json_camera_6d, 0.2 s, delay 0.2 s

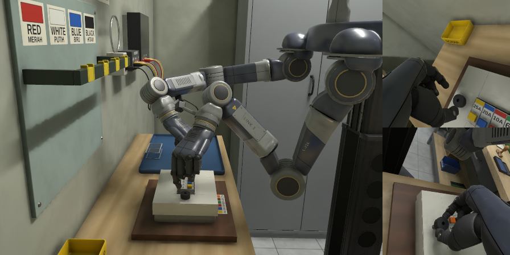R -13 101 995, -2 96 27, 86 15 -49, 9, tips 16 30 124, 15 64 125, 7 45 63, -10 43 56, -22 42 51. L -15 136 826, -2 96 26, 58 -20 79, 22, tips 15 -21 124, 15 -72 125, 6 -44 74, -10 -40 66, -21 -39 60. Base. Camera 483, 2 -96 -26
{"right": {"position": [-0.013, 0.101, 0.995], "rotation": [0.512, -0.220, 0.830, 0.859, 0.153, -0.490], "gripper": 0.009, "thumb": [0.016, 0.030, 0.124], "index": [0.015, 0.064, 0.125], "middle": [0.007, 0.045, 0.063], "ring": [-0.010, 0.043, 0.056], "little": [-0.022, 0.042, 0.051]}, "left": {"position": [-0.015, 0.136, 0.826], "rotation": [-0.812, -0.169, 0.559, 0.584, -0.203, 0.786], "gripper": 0.022, "thumb": [0.015, -0.021, 0.124], "index": [0.015, -0.072, 0.125], "middle": [0.006, -0.044, 0.074], "ring": [-0.010, -0.040, 0.066], "little": [-0.021, -0.039, 0.060]}, "base": [0.000, 0.000, 0.000]}

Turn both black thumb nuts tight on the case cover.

{"right": {"position": [-0.013, 0.105, 0.995], "rotation": [0.513, -0.221, 0.830, 0.858, 0.153, -0.490], "gripper": 0.000, "thumb": [0.016, 0.047, 0.120], "index": [0.017, 0.048, 0.120], "middle": [0.007, 0.045, 0.063], "ring": [-0.010, 0.044, 0.055], "little": [-0.022, 0.042, 0.051]}, "left": {"position": [-0.016, 0.141, 0.827], "rotation": [-0.812, -0.168, 0.560, 0.584, -0.202, 0.786], "gripper": 0.022, "thumb": [0.015, -0.021, 0.124], "index": [0.014, -0.072, 0.125], "middle": [0.006, -0.044, 0.074], "ring": [-0.010, -0.040, 0.066], "little": [-0.021, -0.039, 0.060]}, "base": [0.000, 0.000, 0.000]}
